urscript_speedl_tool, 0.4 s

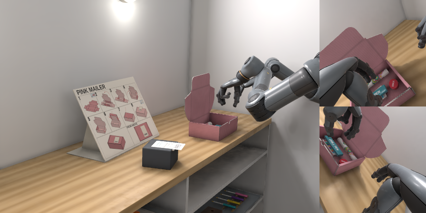R 461 430 2077, -4 100 2, -98 -5 19, 90, tips 17 -4 124, 29 102 125, 6 103 125, -18 102 121. L 339 408 1914, -3 100 1, 85 3 -52, 42, tips 17 -18 124, 26 -75 125, 6 -76 124, -13 -40 67. Base. Camera 1406, 0 22 98, 100 -2 0

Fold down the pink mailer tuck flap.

speedl(in_tool([0.061, 0.109, -0.001, -0.06, 0.07, -1.00]), a=5) # right
rq_move(114) # right
set_thumb([0.000, 0.038, 0.000]) # right
set_index([-0.003, -0.034, 0.000]) # right
set_middle([0.000, -0.036, 0.000]) # right
set_ring([0.003, -0.034, 0.000]) # right
speedl(in_tool([-0.113, -0.125, -0.173, 0.15, 0.01, 0.02]), a=5) # left
rq_move(172) # left
set_thumb([0.000, -0.011, 0.000]) # left
set_index([0.000, 0.010, 0.000]) # left
set_middle([0.000, 0.009, 0.000]) # left
set_ring([0.000, 0.000, 0.000]) # left
set_base([0.000, 0.000, 0.000])
